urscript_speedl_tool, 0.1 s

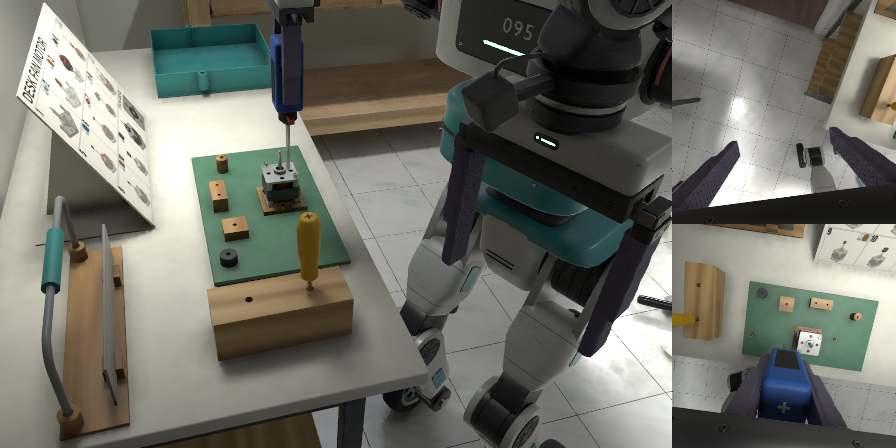R -62 391 843, -1 100 -1, -28 1 96, 42. L 165 350 373, 0 100 0, -66 0 75, 128. Base. Camera 652, 2 61 79, 100 -3 0

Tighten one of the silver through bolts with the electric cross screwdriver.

speedl(in_tool([-0.056, 0.122, 0.028, 0.00, 0.00, 0.00]), a=5) # right
rq_move(192) # right
speedl(in_tool([0.000, 0.000, 0.000, 0.00, 0.00, 0.00]), a=5) # left
rq_move(0) # left
set_base([0.000, 0.000, 0.00])
